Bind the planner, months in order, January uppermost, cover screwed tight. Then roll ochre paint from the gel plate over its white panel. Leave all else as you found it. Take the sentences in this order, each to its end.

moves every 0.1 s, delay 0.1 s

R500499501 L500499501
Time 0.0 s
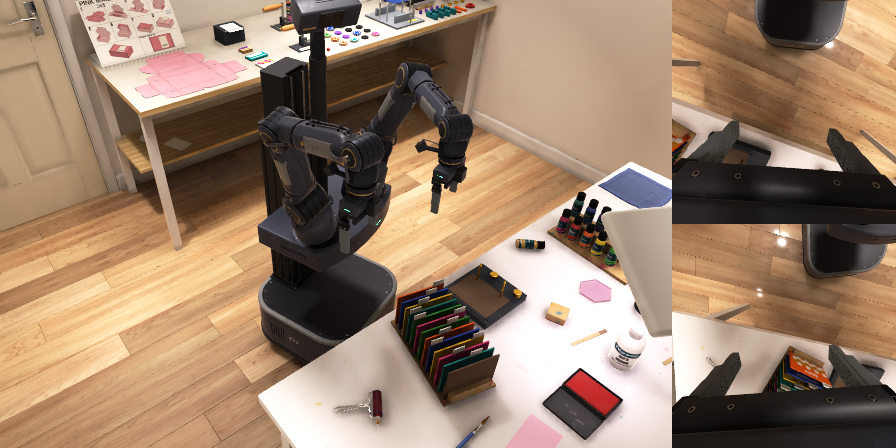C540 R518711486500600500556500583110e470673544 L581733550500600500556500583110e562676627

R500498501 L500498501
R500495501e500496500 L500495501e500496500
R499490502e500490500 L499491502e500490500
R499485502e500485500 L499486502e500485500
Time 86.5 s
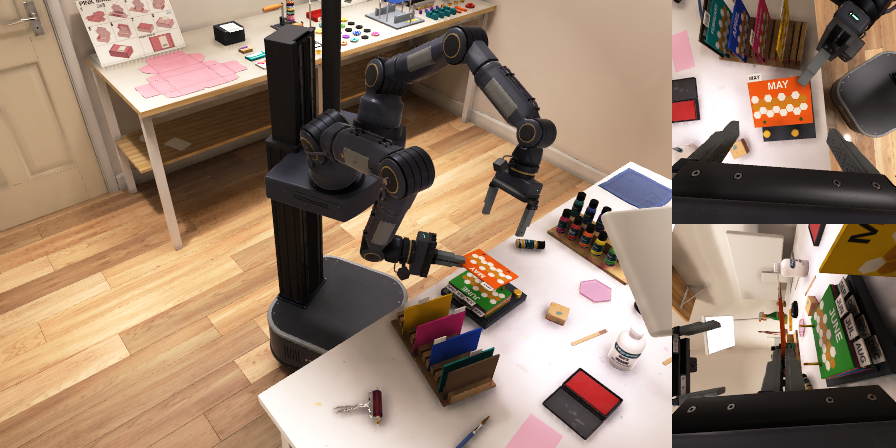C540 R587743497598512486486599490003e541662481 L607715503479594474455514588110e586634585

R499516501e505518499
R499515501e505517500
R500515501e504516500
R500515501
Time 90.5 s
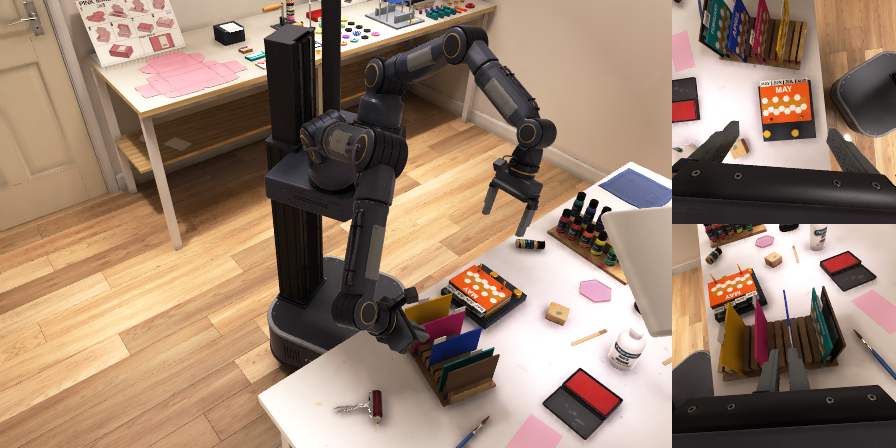C540 R553740436567568529536504407010e526649478 L607715503479594474455514588110e586634585

hold
R499499500499500500500
hold
hold
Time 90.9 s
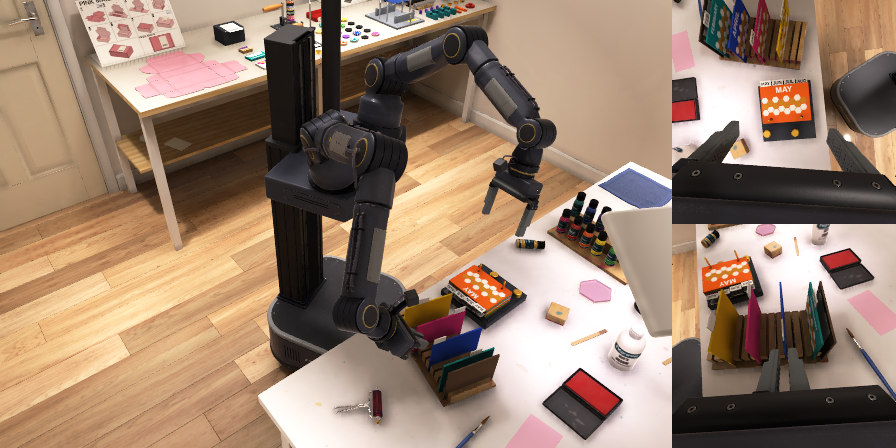C540 R552741433565571527539500408010e526650478 L607715503479594474455514588110e586634585

R501500502
R502502503
R506506504
R510511506500501500500
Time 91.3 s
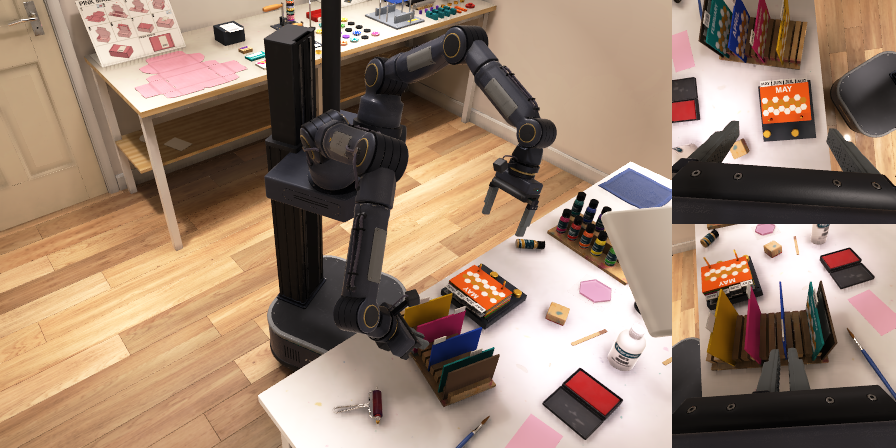C540 R553741434565571527539500408010e526650478 L607715503479594474455514588110e586634585

R515515508
R517517509
R516516508
R512514507
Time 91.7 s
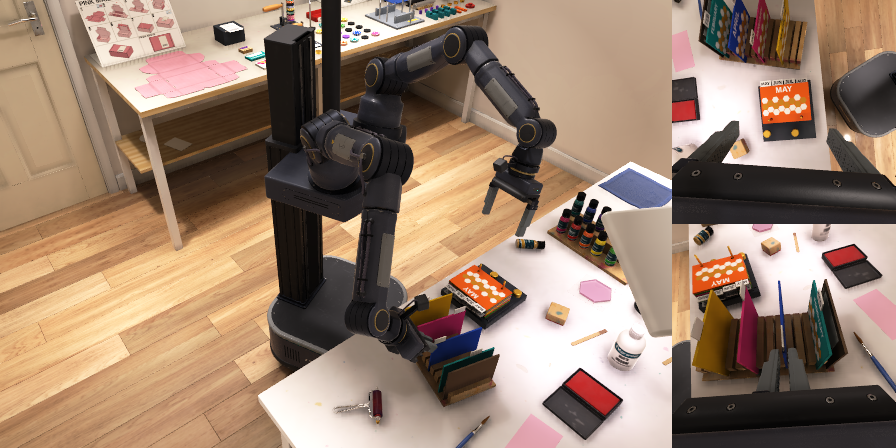C540 R559748436565571527538500408010e529653478 L607715503479594474455514588110e586634585

R508509505
R504503503
R501500501
R500499501500500500490
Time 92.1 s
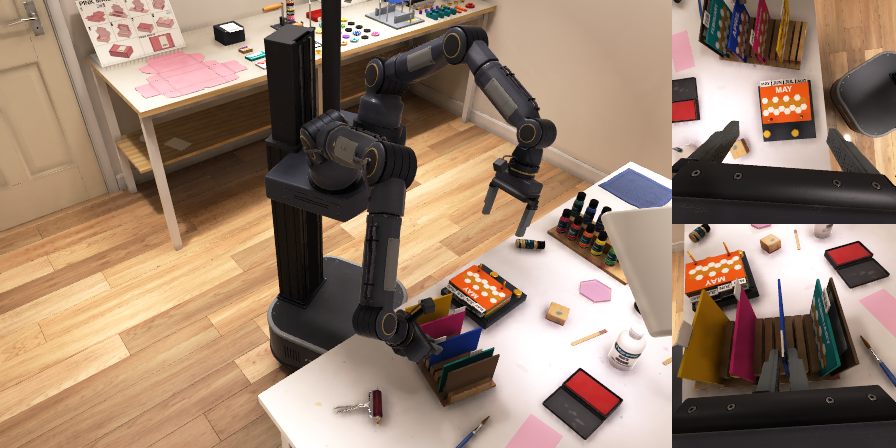C540 R562752438565571527538500408010e531655478 L607715503479594474455514588110e586634585

hold
hold
R499499501
hold
hold
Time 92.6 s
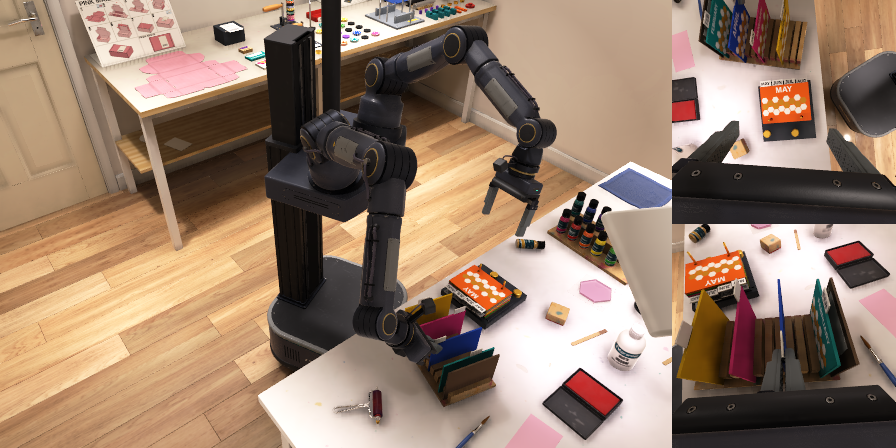C540 R562752438565571527538500408003e531655478 L607715503479594474455514588110e586634585

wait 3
R500495501
R500488501
R501471502e503483508
R502455503501501500500e502472513
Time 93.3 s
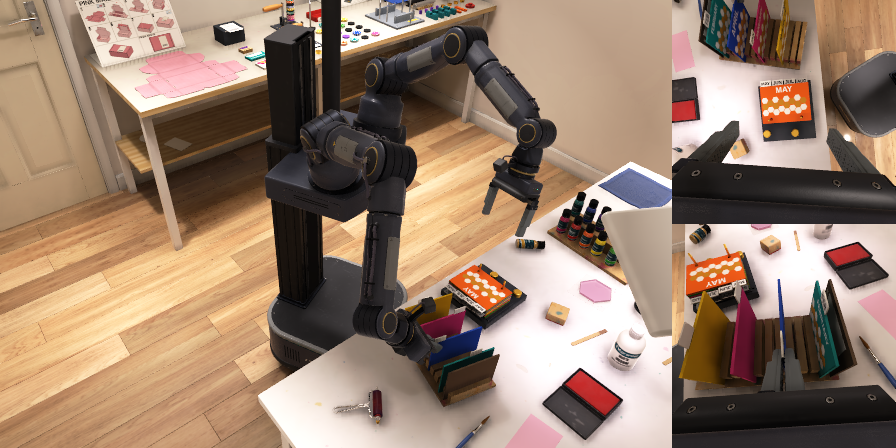C540 R562750437565571527538500408002e531654478 L607715503479594474455514588110e586634585

R503440503505503499500e497466515
R503435503509507497500e491467513
R503441504515511495500
R504454508521515494500
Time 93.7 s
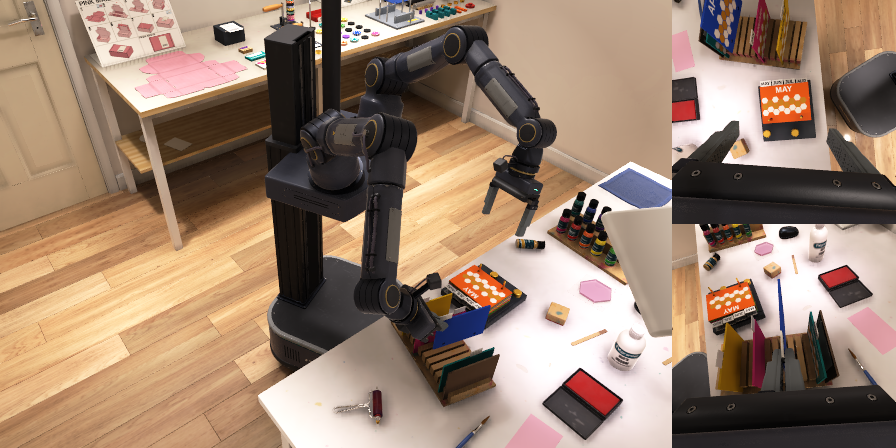C540 R563729438567568528534505406002e530641484 L607715503478594474455514588110e586634585

R507478517524517494500
R511496527524518493500
R515509537524518493500
R517515542524518493500e504500502
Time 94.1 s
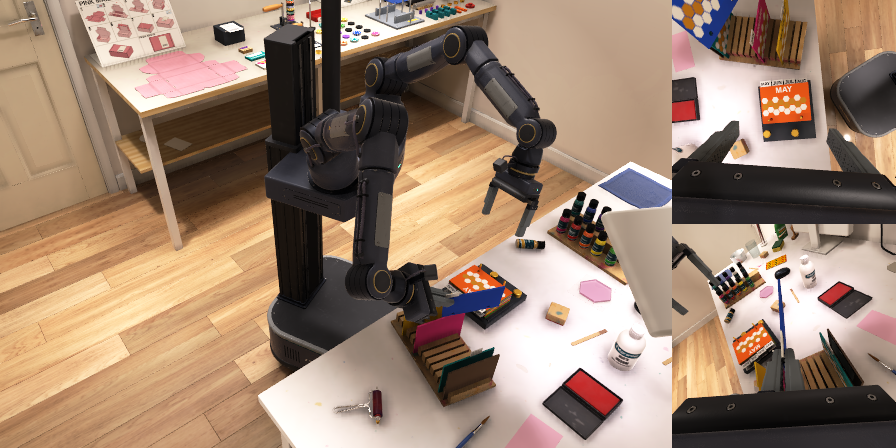C540 R566718444579553530513533406002e526635486 L607715503479594474455514588110e586634585

R517517545524518494500e506503501
R517518545524518494500e506506499
R516517544524518493500e505509496
R516518545524518493500e507514494
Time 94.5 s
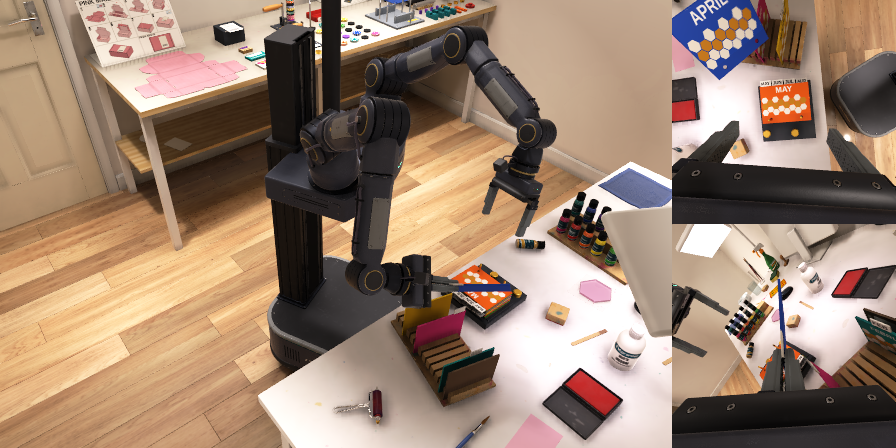C540 R573724461591536523495562422002e527635487 L607715503478594474455514588110e586634585

R516518544524518494500e508518492
R516518545524518494500e510523491
R516517543524518493500e512528490
R515517543523517493500e514534490
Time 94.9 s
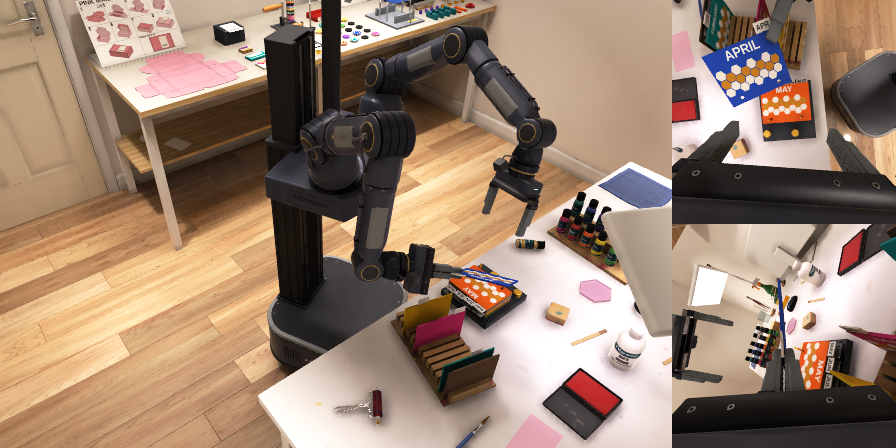C540 R580732479597522507485586451002e531642484 L607715503479594474455514588110e586634585

R515515540522516494500
R512512534519514495500
R508508522512509497500
R504504513506505498500
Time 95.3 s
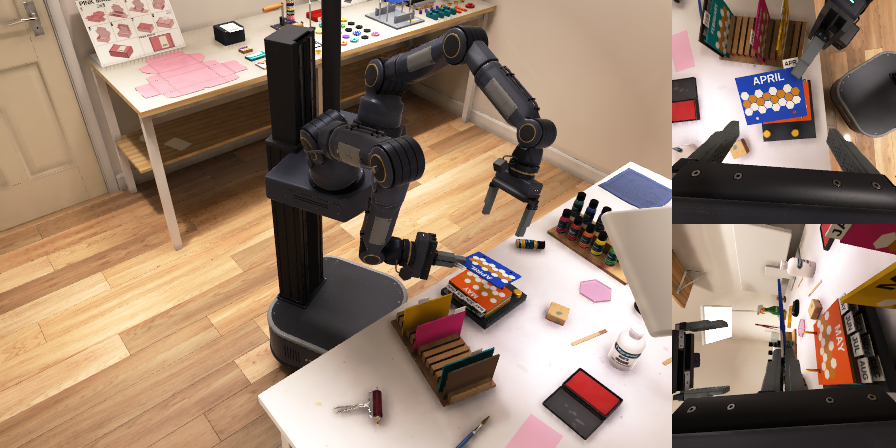C540 R586739494599514490485597483002e536656480 L607715503479594474455514588110e586634585

hold
R500500503
R500499501
hold
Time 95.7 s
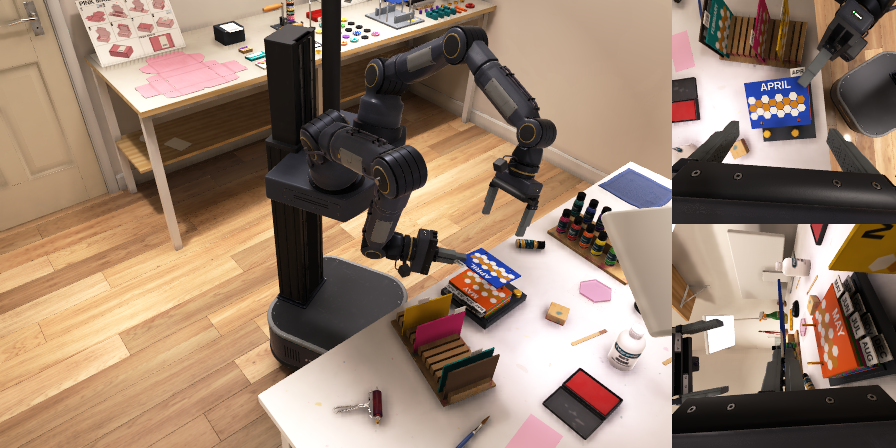C540 R588740498598513486486598489002e537660479 L607715503479594474455514588110e586634585

hold
hold
R498501501
R497503502
R496508503
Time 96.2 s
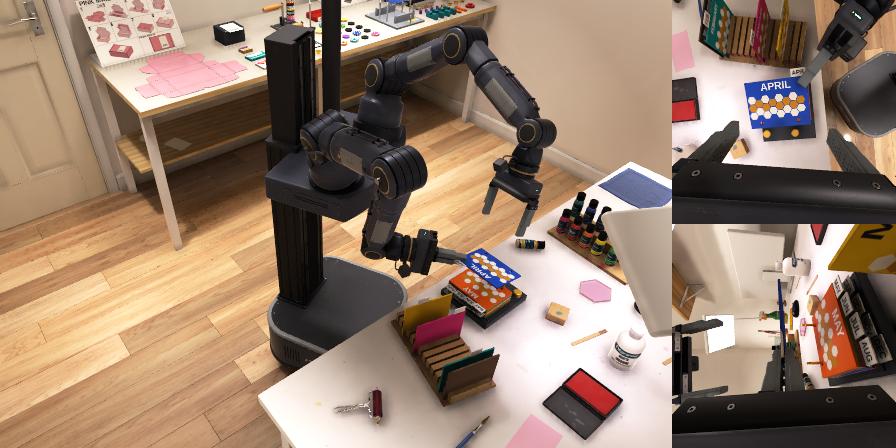C540 R587741498598513486486598489002e537660479 L607715503479594474455514588110e586634585

R496512503
R497516503
R499517502e505521499
R500515501e505518500
